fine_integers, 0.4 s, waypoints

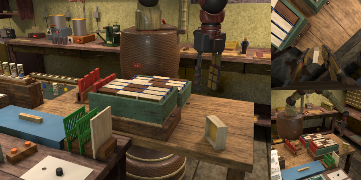R 612 452 928, -1 -1 -100, -69 73 1, 46. Base. Camera 1450 569 1211, -85 -40 -35, -42 91 -2
61186,45153,92793,11586,-29029,4,4639,0,0,0

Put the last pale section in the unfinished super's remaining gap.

66824,50108,88344,9383,-29938,39,4642,4,1,-1
